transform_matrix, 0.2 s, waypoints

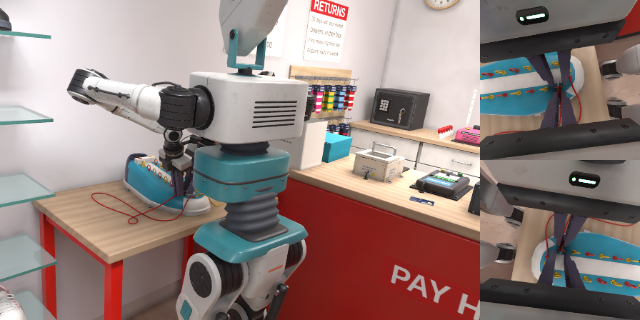R 357 -37 846, 12 28 -95, 98 10 16, 20. L 354 6 843, 19 -29 -94, -98 -10 -16, 7. Base. Camera -769 788 1357, 70 -67 -26, -67 -74 10
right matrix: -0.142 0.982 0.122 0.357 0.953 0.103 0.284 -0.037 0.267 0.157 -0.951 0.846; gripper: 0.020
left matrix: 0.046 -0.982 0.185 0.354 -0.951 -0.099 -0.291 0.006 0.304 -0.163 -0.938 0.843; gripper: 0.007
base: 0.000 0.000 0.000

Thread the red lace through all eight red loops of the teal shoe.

right matrix: -0.142 0.983 0.120 0.357 0.953 0.103 0.284 -0.038 0.267 0.155 -0.951 0.845
left matrix: 0.045 -0.982 0.185 0.354 -0.951 -0.099 -0.292 0.000 0.305 -0.163 -0.938 0.844; gripper: 0.000
